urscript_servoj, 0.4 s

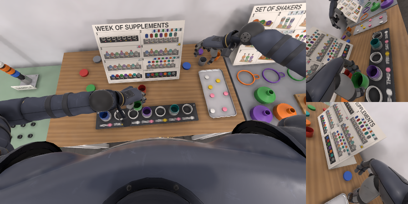R joints 47 68 -62 102 79 -45 -12, 520 -300 152, 0 0 -100, 76 64 0, 59, tips 15 10 125, 24 83 125, 6 84 126, -10 40 66, -21 39 59. L joints 46 47 -90 133 23 -57 40, 323 49 98, 1 0 -100, -58 81 -1, 37, tips 15 -20 124, 24 -71 125, 6 -72 125, -10 -42 56, -22 -42 51. Torso joints 809. Base. Head -6 69. Camera 106 -5 674, 36 -4 -93, -10 -100 0
servoj([0.8186, 1.1807, -1.0764, 1.7832, 1.3843, -0.7820, -0.2021]) # right
rq_move(99) # right
set_thumb([0.015, 0.010, 0.125]) # right
set_index([0.024, 0.083, 0.125]) # right
set_middle([0.006, 0.084, 0.126]) # right
set_ring([-0.010, 0.040, 0.066]) # right
set_little([-0.021, 0.039, 0.059]) # right
servoj([0.7953, 0.8145, -1.5633, 2.3154, 0.3991, -0.9946, 0.6971]) # left
rq_move(158) # left
set_thumb([0.015, -0.020, 0.124]) # left
set_index([0.024, -0.071, 0.125]) # left
set_middle([0.006, -0.072, 0.125]) # left
set_ring([-0.010, -0.042, 0.056]) # left
set_little([-0.022, -0.042, 0.051]) # left
set_torso([0.809])
set_base([0.000, 0.000, 0.0000])
set_head([-0.0985, 1.2001])

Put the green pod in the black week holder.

servoj([0.8190, 1.1800, -1.0766, 1.7821, 1.3836, -0.7826, -0.2022]) # right
rq_move(98) # right
set_ring([-0.010, 0.040, 0.065]) # right
servoj([0.6766, 0.8991, -1.5840, 2.2937, 0.2598, -0.9033, 0.7188]) # left
rq_move(197) # left
set_thumb([0.016, -0.034, 0.121]) # left
set_index([0.023, -0.062, 0.124]) # left
set_middle([0.006, -0.065, 0.123]) # left
set_ring([-0.011, -0.042, 0.057]) # left
set_base([0.000, 0.000, -0.0002])
set_head([-0.0977, 1.1987])
